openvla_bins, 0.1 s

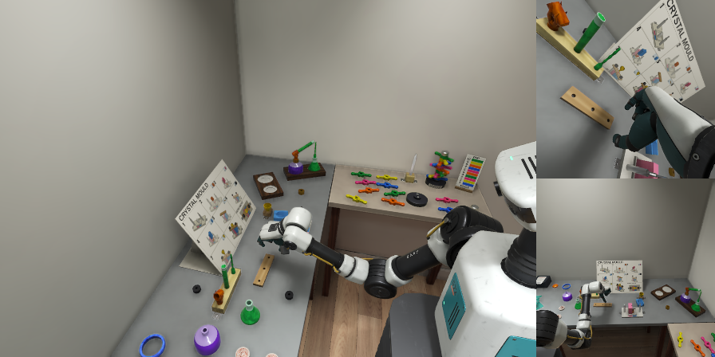R 13 258 1167, 9 66 74, -94 -18 27, 36, tips 15 12 124, 15 81 125, 6 44 74, -10 40 66, -21 39 59. Base. Camera 974, -3 -83 -56

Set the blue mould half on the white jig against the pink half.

128 128 128 128 128 128 93 128 128 128 128 128 128 128 128 128 128 128 128 128 128 128 126 142 128
